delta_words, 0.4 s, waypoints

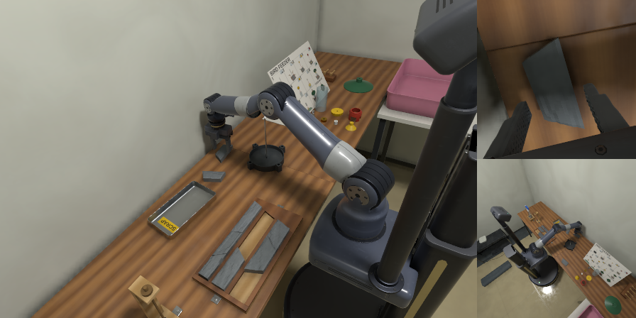R -154 827 1061, 0 100 -1, 89 -1 -45, 62. Base. Camera 866, -6 64 76, 100 10 0

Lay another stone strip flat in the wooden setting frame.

R right 2 down 10 away 5 B500500500
